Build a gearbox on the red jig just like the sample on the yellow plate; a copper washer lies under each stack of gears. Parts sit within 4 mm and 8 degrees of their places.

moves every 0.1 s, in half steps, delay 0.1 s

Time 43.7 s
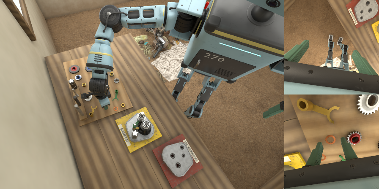C561 R463711344500600500454500589046e476618409 L630616291500600501406500534110e698594287

R500502500
R501506498
R501510498
R501512498
R500512500
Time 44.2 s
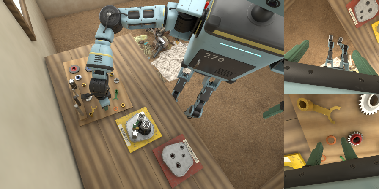C561 R463712344500600500454500589046e476618408 L630616291500600501406500534110e698594287

R500510500
R500508500
R500506500
R500504500
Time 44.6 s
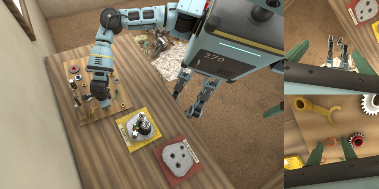C561 R463714344500600500454500589046e476619408 L630616291500600501406500534110e698594287

R500504500
R500506500
R500500500
hold
